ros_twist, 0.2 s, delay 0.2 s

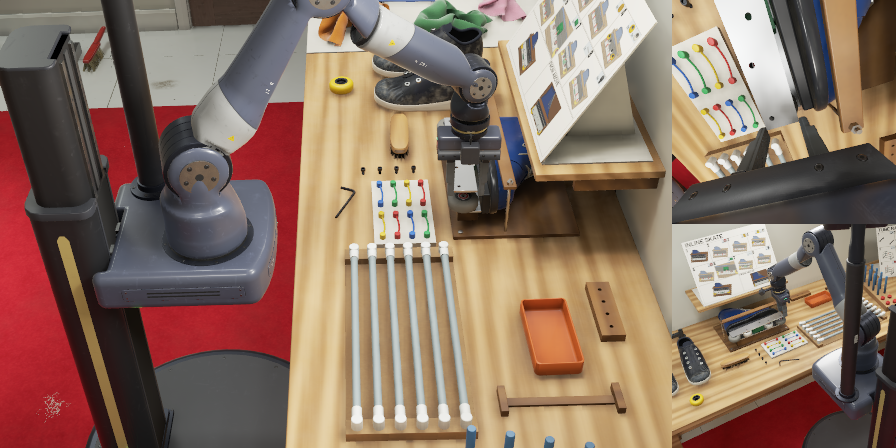R 532 95 108, -1 -6 -100, 100 -4 0, 44. Base. Camera 326 -1271 1144, -2 78 -63, 100 0 -4

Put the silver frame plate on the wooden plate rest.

twist: {linear: {x: 0.003, y: -0.005, z: -0.022}, angular: {x: 0.19, y: -0.05, z: 0.01}}
gripper: {position: 0.033}
cmd_vel: {linear: {x: 0.000, y: 0.000}, angular: {z: 0.00}}
